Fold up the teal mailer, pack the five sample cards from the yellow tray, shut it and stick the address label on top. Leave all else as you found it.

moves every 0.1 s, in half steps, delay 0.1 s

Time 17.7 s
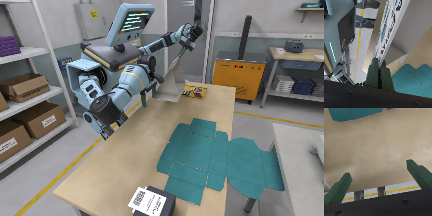C531 R476608454500600500461500408110e436586397 L525573552443577472582551474003e509554624

L526498504501480502500
L535498507500472500500
L540498507500468500500
L542498508501466502500
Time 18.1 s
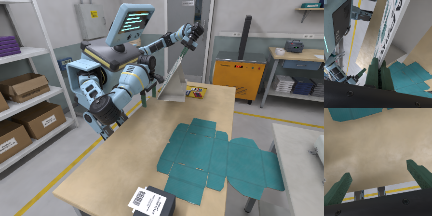C531 R476608454500600500461500408110e436586397 L531573553449578463585551487003e509554626

L544498507501466502500
L549498508498462501500
L553498508498458501500
L556498509501454502500e488496514
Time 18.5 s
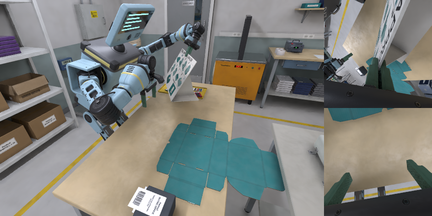C531 R476608454500600500461500408110e436586397 L541573555461577450585551512003e507555629

L558498510501454502500
L562498509501452502500
L565500510499450503500
L563500510499448503500
